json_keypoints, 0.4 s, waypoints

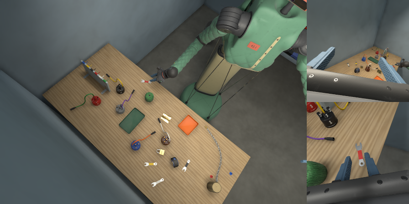R 317 -621 879, 13 -72 -68, -98 -18 0, 33. L 842 265 1396, 28 -96 -7, -96 -27 -6, 110. Camera 1075 -486 2239, -38 -4 -93, -30 95 8
{"right": {"points": [301.4, -534.4, 960.3, 343.1, -616.5, 878.8, 290.8, -626.0, 879.0]}, "left": {"points": [808.8, 379.8, 1404.0, 779.6, 247.1, 1391.5, 904.4, 282.5, 1399.8]}}

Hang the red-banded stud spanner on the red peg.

{"right": {"points": [304.1, -569.8, 896.2, 345.6, -651.3, 814.1, 293.3, -660.8, 814.3]}, "left": {"points": [808.7, 380.0, 1404.1, 779.6, 247.3, 1391.5, 904.4, 282.7, 1399.8]}}
